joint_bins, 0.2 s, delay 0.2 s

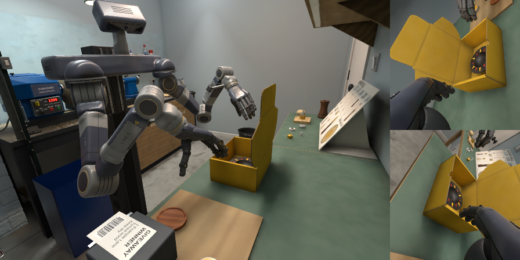R joints 35 45 -34 103 56 -99 -50, 504 -165 107, 31 -9 -95, 30 95 1, 96, tips 15 -26 115, 21 120 116, 4 120 116, -13 120 113, -28 114 95. L joints 57 51 -42 111 64 -92 -36, 489 244 153, 35 9 -93, -57 81 -14, 96, tips 15 12 123, 21 -106 124, 4 -106 125, -13 -107 122, -28 -104 102. Torso joints 531. Base. Camera 764 -605 388, -51 80 -32, 85 52 -6

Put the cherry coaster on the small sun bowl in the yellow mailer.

148 116 133 130 126 126 110 255 128 128 128 128 128 128 128 128 128 128 128 128 128 128 128 128 128 128 128 128 128 128 255 128 128 128 128 128 128 128 128 128 128 128 128 128 128 128 128 128 128 128
